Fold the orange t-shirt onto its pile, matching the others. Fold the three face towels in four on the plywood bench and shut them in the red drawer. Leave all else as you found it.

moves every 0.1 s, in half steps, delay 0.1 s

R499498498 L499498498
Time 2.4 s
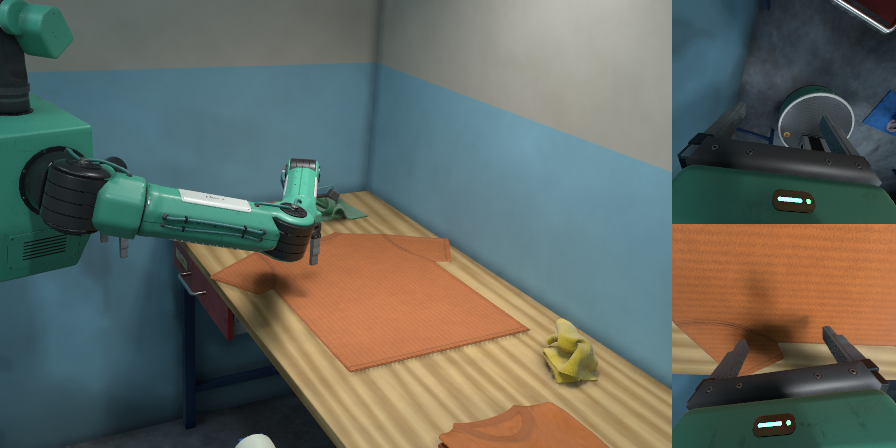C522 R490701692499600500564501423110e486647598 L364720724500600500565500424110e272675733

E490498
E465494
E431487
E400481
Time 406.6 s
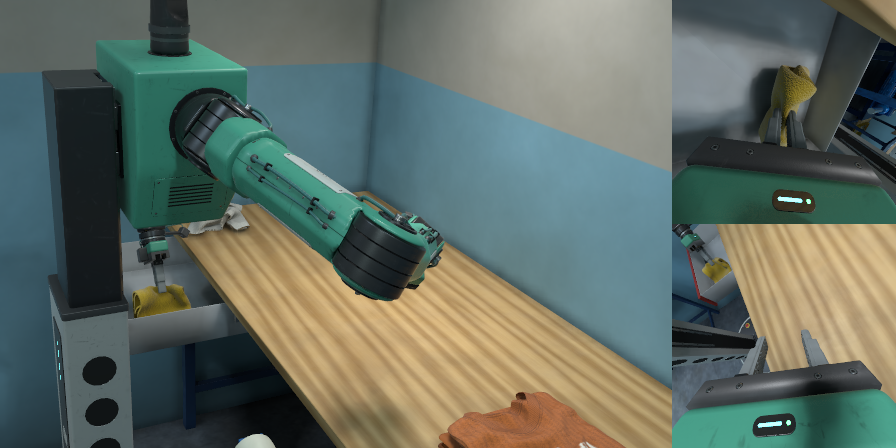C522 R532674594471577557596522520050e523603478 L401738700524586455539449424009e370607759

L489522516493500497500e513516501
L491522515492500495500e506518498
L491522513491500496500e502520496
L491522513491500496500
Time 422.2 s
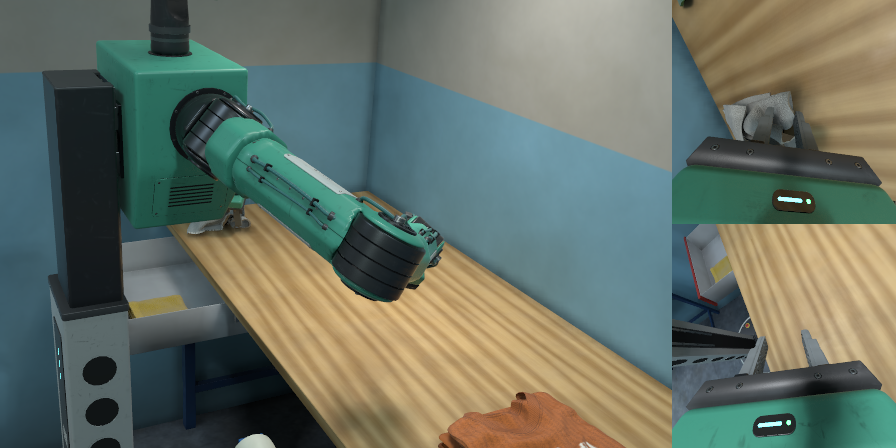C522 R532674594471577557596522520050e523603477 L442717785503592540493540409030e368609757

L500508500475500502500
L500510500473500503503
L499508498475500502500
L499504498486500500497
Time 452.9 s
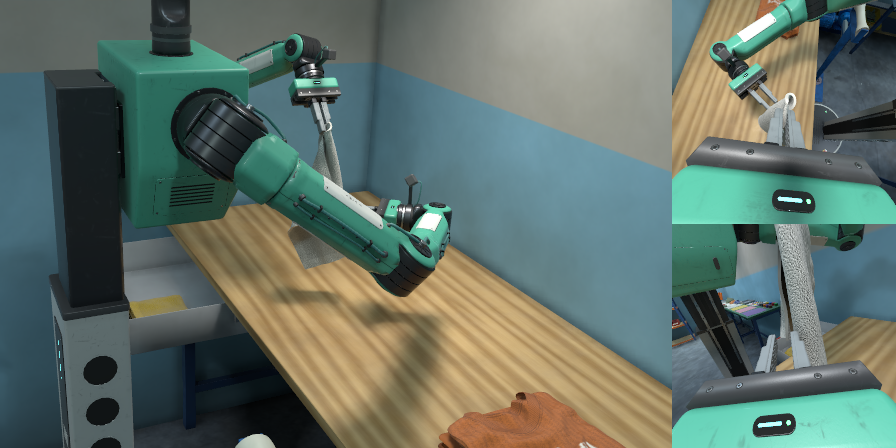C522 R515660670402500519519500598020e542648571 L504617681531574441411500454006e417614762

R487498500
R488498496
R488496493
R489496492
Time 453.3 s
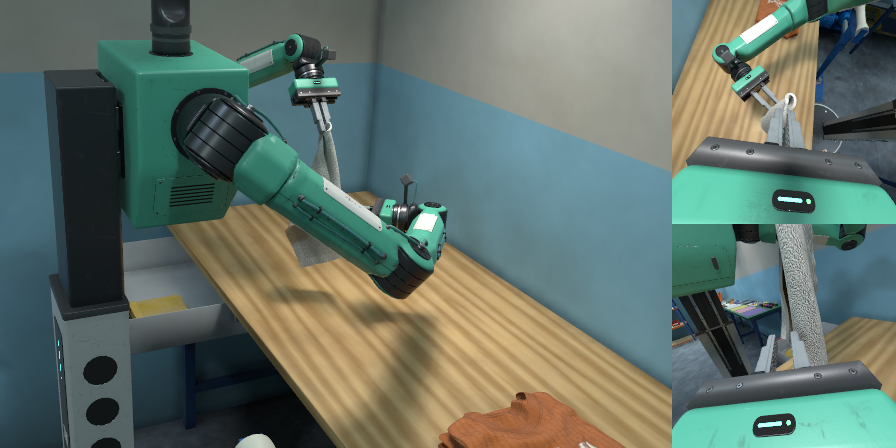C522 R513660670402500519519501598020e541648570 L504617681531574441411500454006e417614762

R489496492
R489496492
R488496493
R488498493
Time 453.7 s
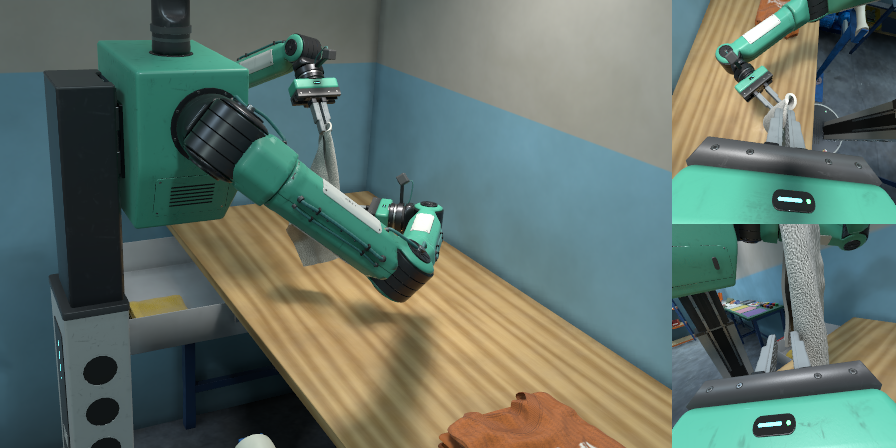C522 R510659669402500519519500598020e541649569 L504617681531574441411500454006e417614762

R488498493
R488496493
R488496493
R491496495
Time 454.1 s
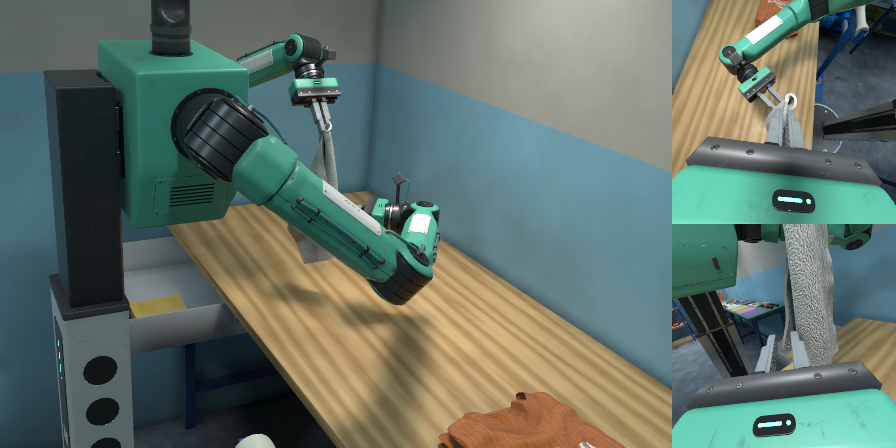C522 R508659668402500519519501598020e541650567 L504617681531574441411500454006e417614762

hold
hold
hold
hold
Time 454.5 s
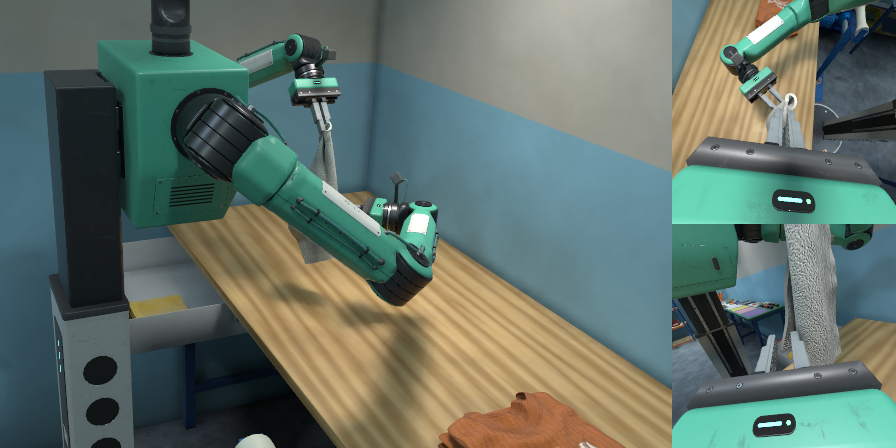C522 R507658668402500519519501598020e540650567 L504617681531574441411500454006e417614762

hold
hold
hold
hold
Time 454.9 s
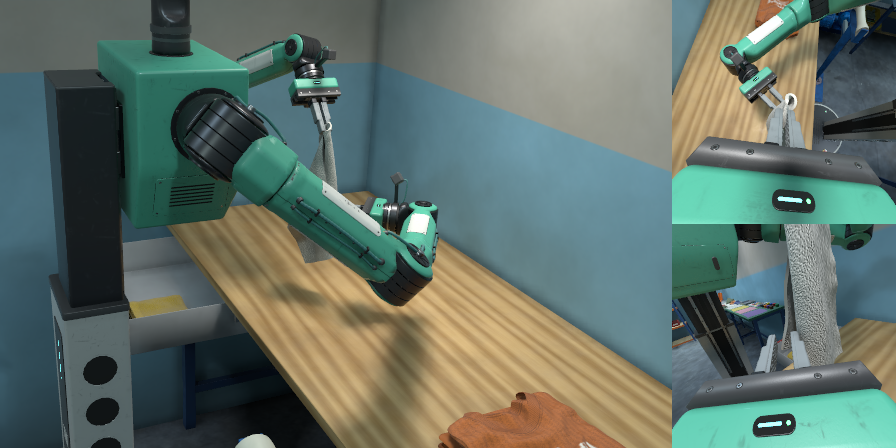C522 R507658668402500519519501598020e540650567 L504617681531574441411500454006e417614762

hold
hold
hold
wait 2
R497498496500510500500
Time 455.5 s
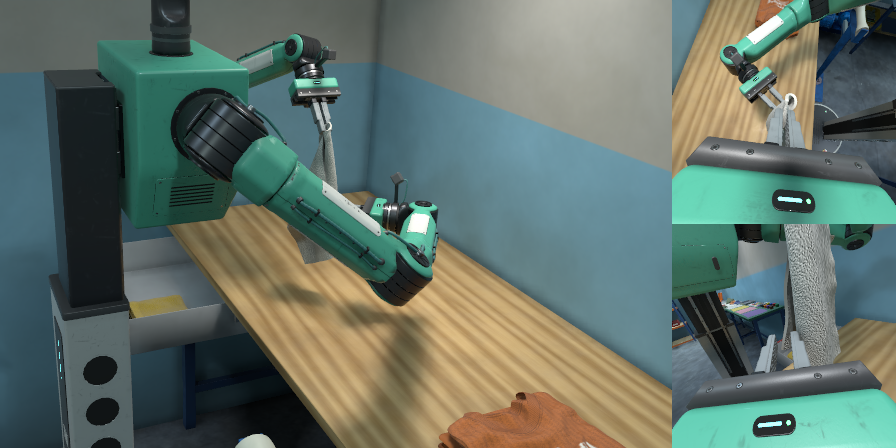C522 R507658668402500519519501598020e540650567 L504617681531574441411500454006e417614762

R495498497500522500500
R496500495501530498500e496512444
R496498495501532498500
R496498498500534500500
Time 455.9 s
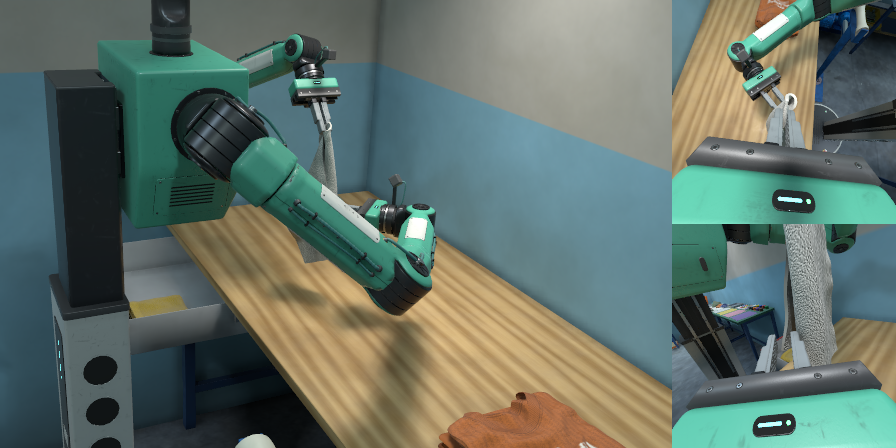C522 R507659668405500531531500595020e540652559 L504617681531574441411500454006e417614762

R496498500502534501500
R496500500502534501500e485510447
R496498500500532500500
R496498500500532500500
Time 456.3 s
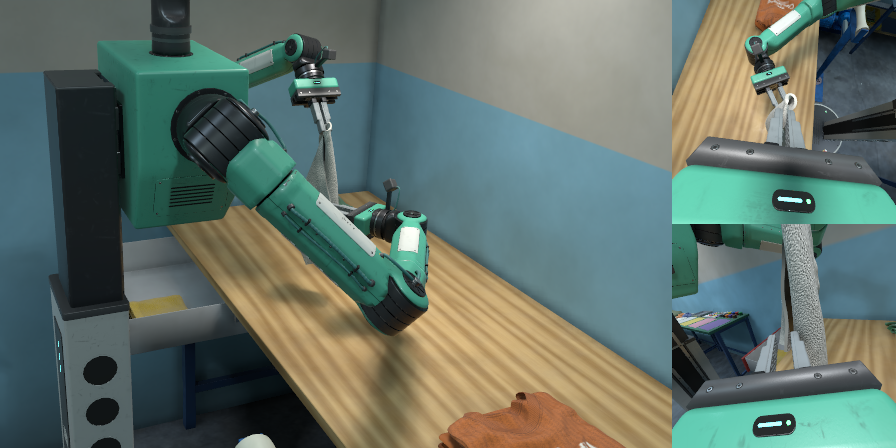C522 R506659669416500554554500584020e537655546 L504617681531574441411500454006e417614762

R496500500500532500500
R496498498500532500500
R498498499500528500500
R498498499502516501500
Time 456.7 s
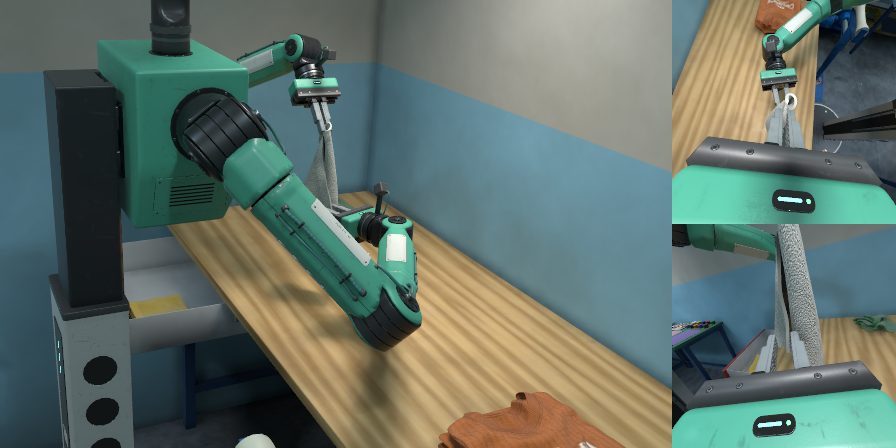C522 R506658669431500572572501569020e533657536 L504617681531574441411500454006e417614762

hold
hold
hold
hold
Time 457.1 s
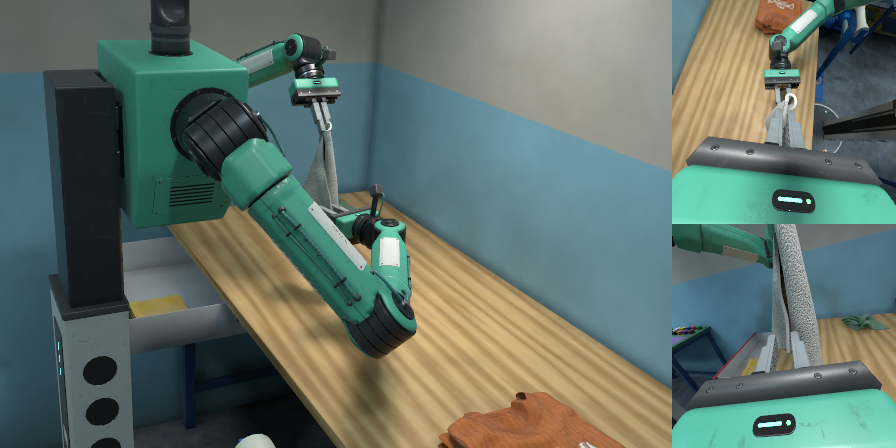C522 R506659669436500577577501564020e531658533 L504617681531574441411500454006e417614762

R496498498
R496498500
hold
hold
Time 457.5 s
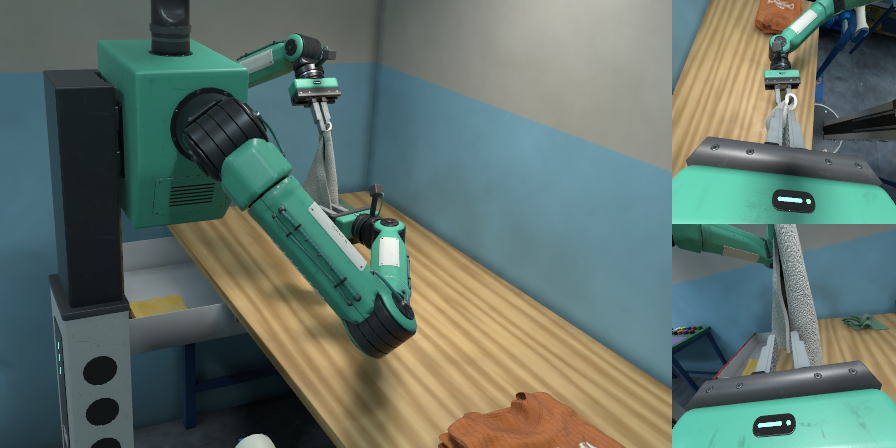C522 R506658669436499577577500564020e531658533 L504617681531574441411500454006e417614762

hold
hold
hold
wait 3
R498500499500500500496
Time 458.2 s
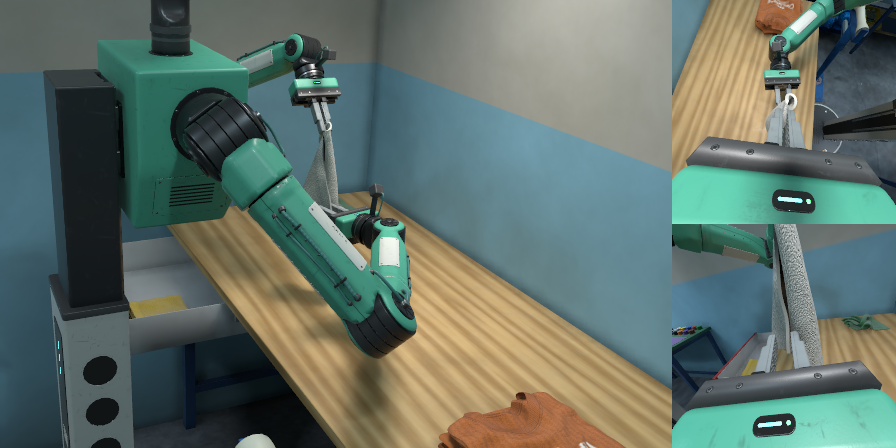C522 R506658669436500577577500564020e531658534 L504617681531574441411500454006e417614762

R499500502500500500490
R500502504
R502500505501500498490
R504500505
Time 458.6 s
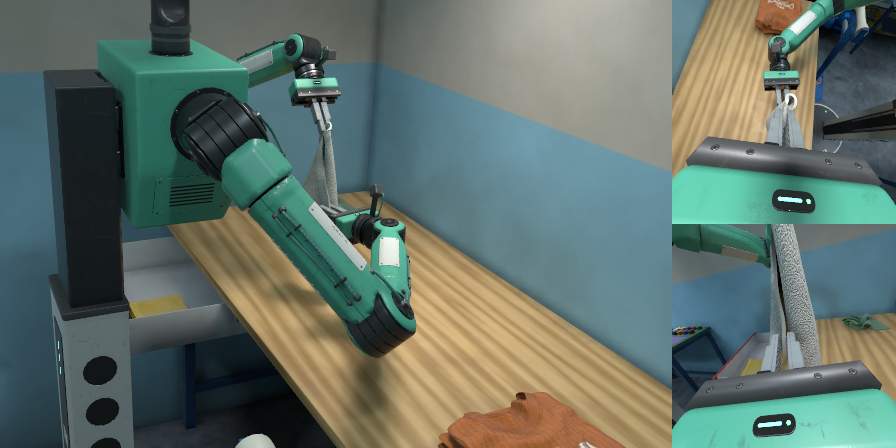C522 R506659670436500577577500564003e531658534 L504617681531574441411500454006e417614762

R504498502
R502498501
hold
hold
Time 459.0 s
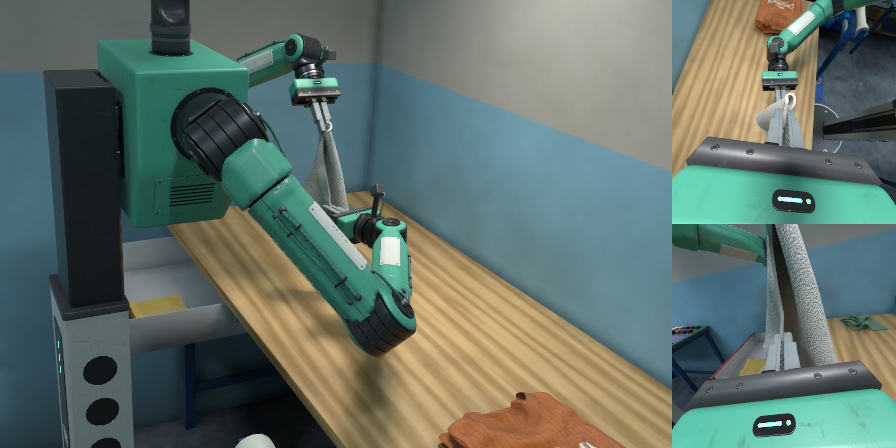C522 R507659671436500577577500564003e531659535 L504617681531574441411500454006e417614762

hold
hold
hold
hold
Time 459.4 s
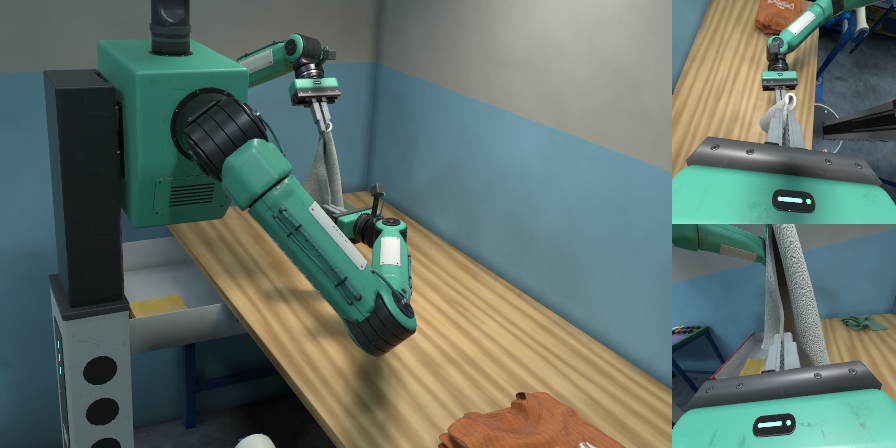C522 R507659671436500577577500564003e531659535 L504617681531574441411500454006e417614762

hold
hold
hold
hold
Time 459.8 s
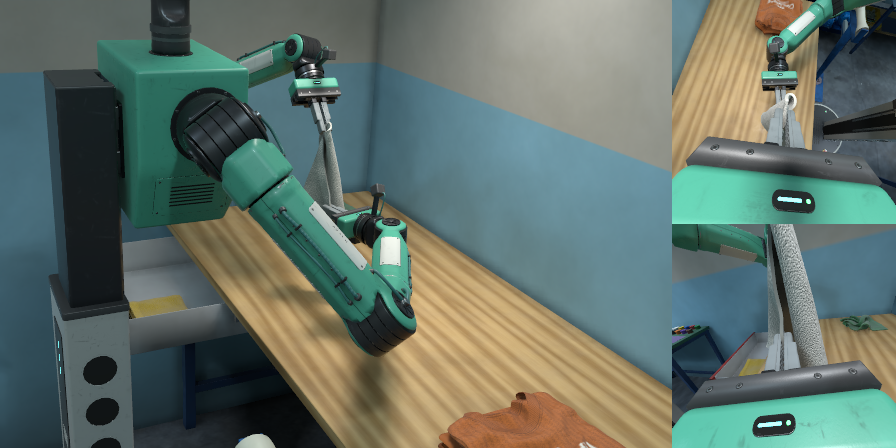C522 R507659671436500577577500564003e531659535 L504617681531574441411500454006e417614762

hold
hold
hold
hold
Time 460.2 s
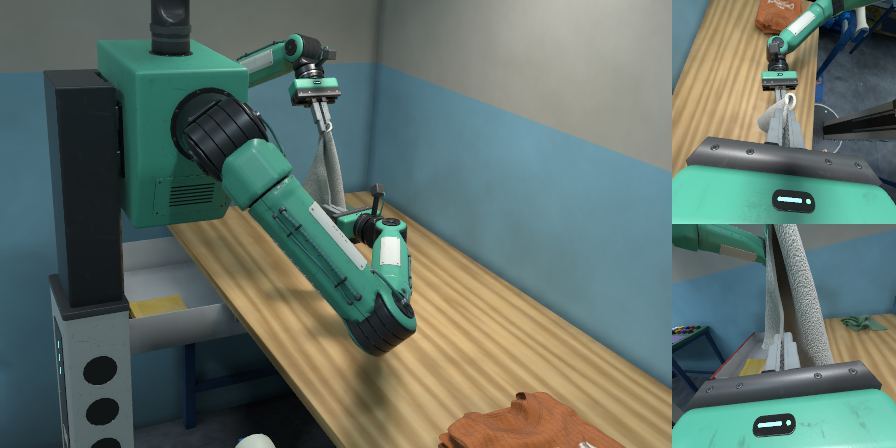C522 R507659671436500577577500564003e531659535 L504617681531574441411500454006e417614762

R508492480491504495500e521472477 L499502497
R520486461485508490500e535448455 L499504497
R527486453482510486500e537436447 L499506497
R525486452482510486500 L497506496
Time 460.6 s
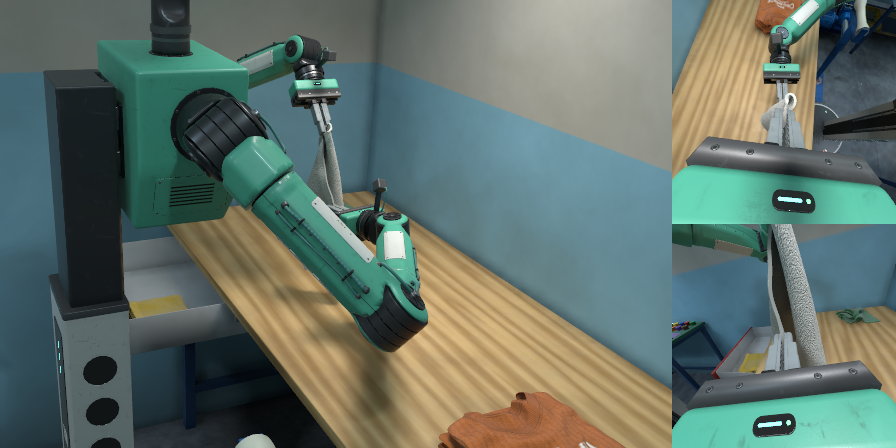C522 R510657666440508579579501561003e535653530 L504618681531574441411500454006e417615762

R524484454482508486500 L496506498
R523482456481508488500 L498506499
R521478464483508489500 L498506499
R519474467483508489500 L498506499
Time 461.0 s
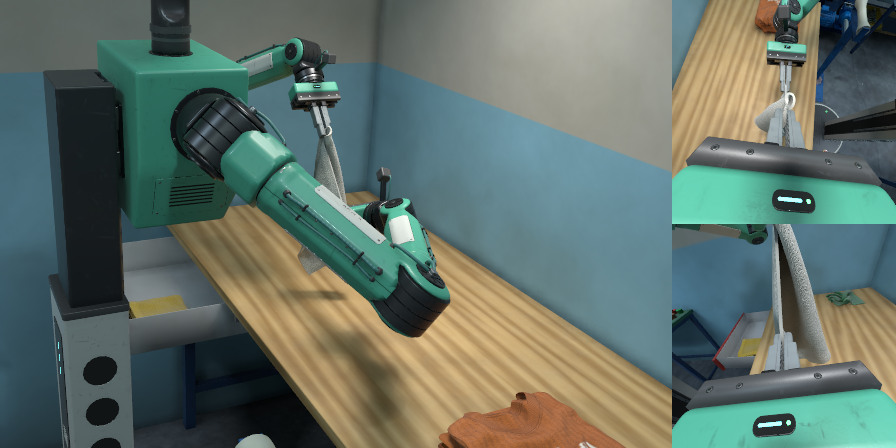C522 R515654657446524581583501555003e541639520 L504620681531574441411500454006e417615762

R516472470484508492500e524434476 L498504499
R515470472484508492500 L498504499
R515470472483508489500 L498504499
R518470471483506489500 L498504499
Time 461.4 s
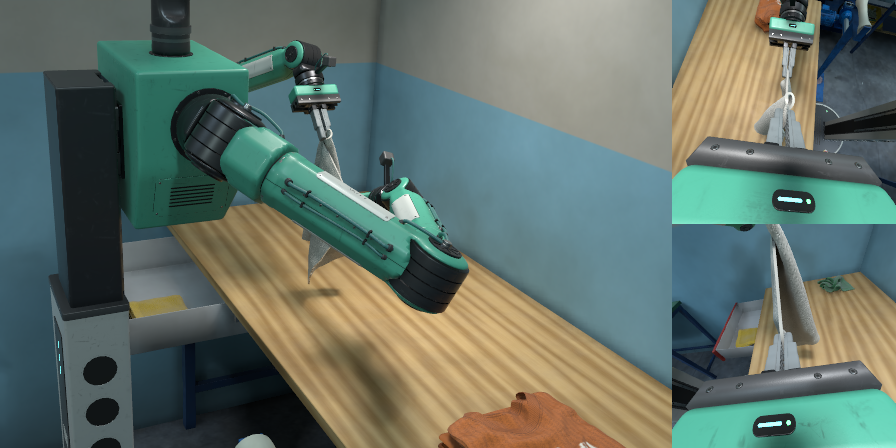C522 R519648651453538580586501550003e546625514 L504621681531574441411500454006e416616762

R518470471484506492500 L496504500
R515468472484506492500 L496504500
R512464477485506490500 L497504501
R506460485485502490500 L498504499
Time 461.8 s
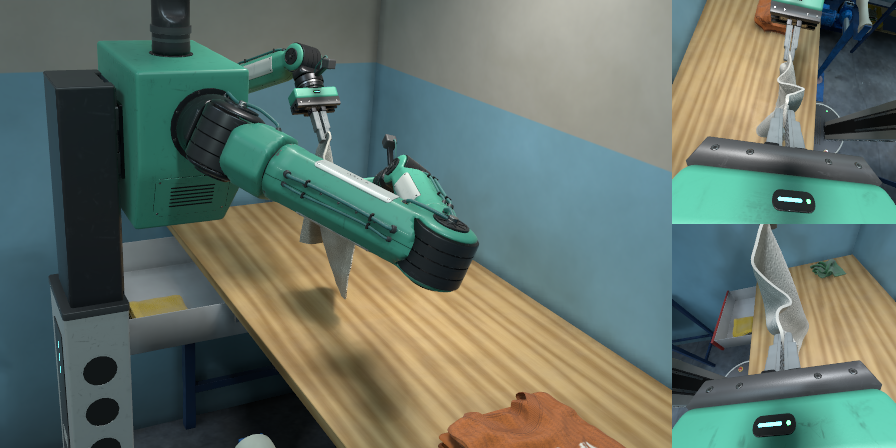C522 R522642645460550577588500547003e547614510 L504623681531574441411500454005e416617762

R505460487484500492500 L498504499
R504460488484500492500e514456507 L498504499
R505458487484500492500 L498504499
R505458487484500492500 L496504498
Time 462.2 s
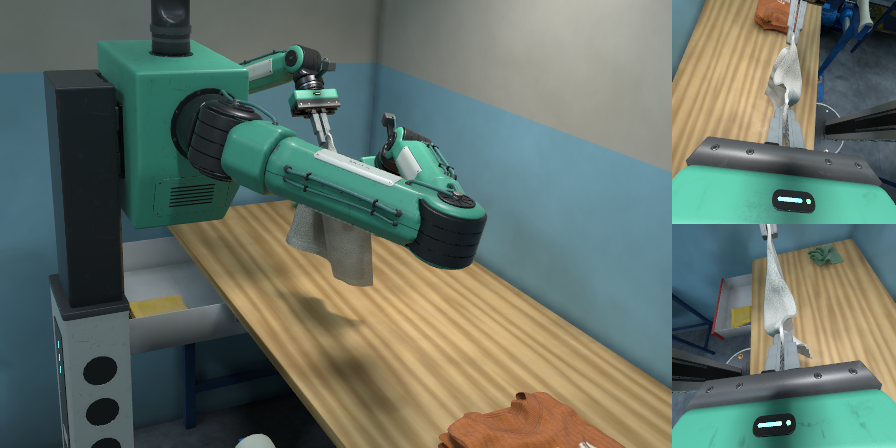C522 R524633642464561570589500546003e550605510 L504624681531574441411500454005e415617762

R505458487484502492500 L496504498
R504462488486502493500 L498504499
R502476492491500495500
L498500499
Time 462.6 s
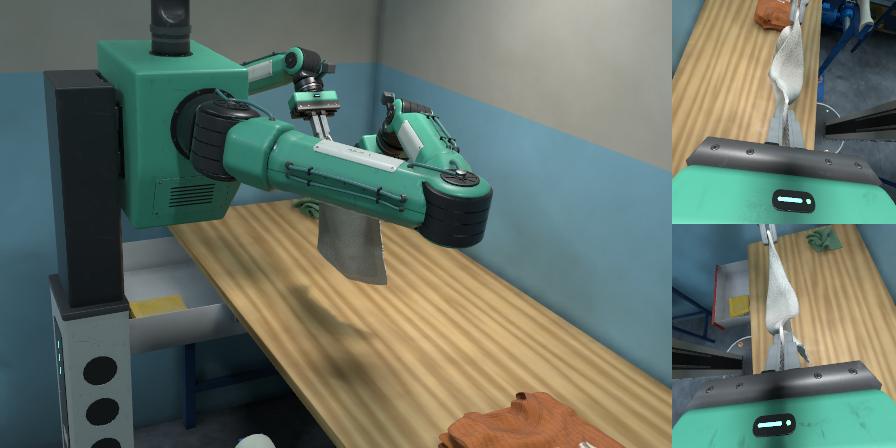C522 R525625640468570563589500546003e552597512 L504625681531574441411500454005e415618761

hold
R498498499
hold
hold
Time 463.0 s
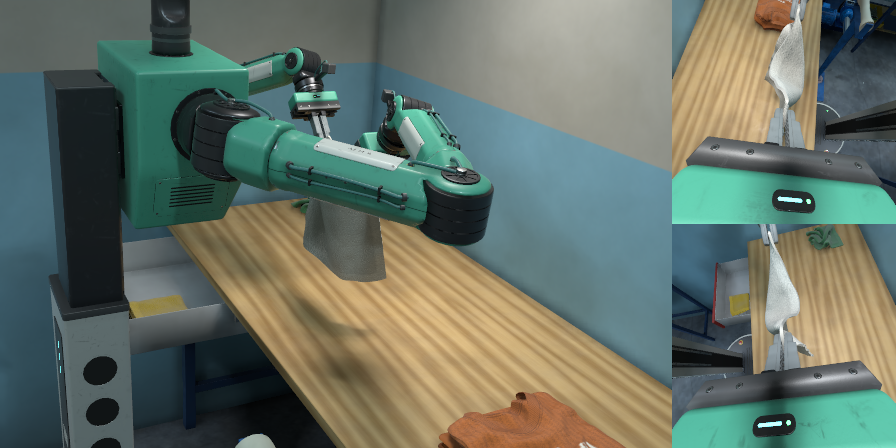C522 R525625640467571562589500546003e552596513 L504625681531574441411500454005e415618761

hold
hold
hold
hold
